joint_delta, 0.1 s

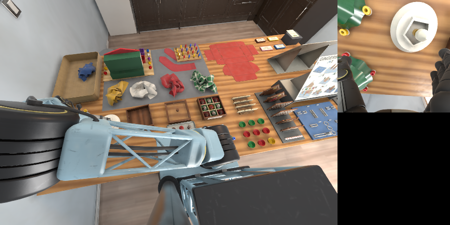R joints -92 48 -35 98 38 47 125, 323 642 899, -2 0 -100, 6 -100 0, 152, tips 0 -109 165, 30 106 168, 0 108 166, -30 107 167. Torso joints 526. Base. Camera 1 194 1656, 43 -7 -90, -16 -99 0

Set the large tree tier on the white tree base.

R483507527447464535431500t500501500i500499501m500501499r500499501
